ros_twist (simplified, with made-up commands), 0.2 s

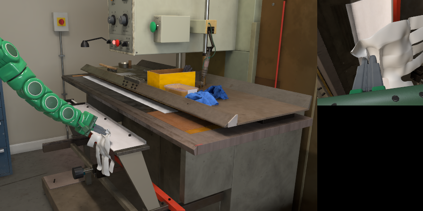R 799 300 816, 83 8 -55, -55 -5 -84, 2. Camera 306 -976 1295, 51 82 -25, 85 -52 1

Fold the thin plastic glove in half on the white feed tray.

twist: {linear: {x: -0.006, y: 0.003, z: 0.071}, angular: {x: 0.03, y: -0.04, z: 0.09}}
gripper: {position: 0.005}
